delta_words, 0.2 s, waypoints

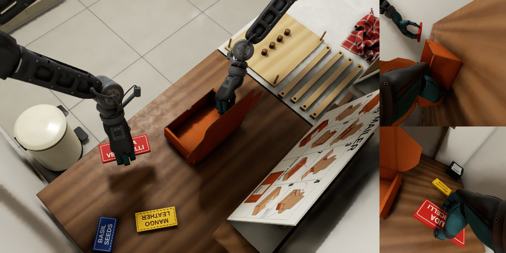R -142 961 387, -4 99 13, 29 14 -95, 53, tips 15 13 124, 21 81 125, 4 81 125, -13 81 121. L 202 1059 572, 34 82 -46, 79 2 62, 3, tips 13 -45 122, 21 -63 124, 4 -62 124, -13 -62 121. Base. Camera 1079, 5 90 43, 100 -5 0

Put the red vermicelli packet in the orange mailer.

R right 46 up 13 away 22 tipaway 1 ccw 6 close 15t499515498i500492499m500496499r500497501 L right 4 down 8 away 3 tipright 1 close 3t506467480i499519493m500510496r500505498
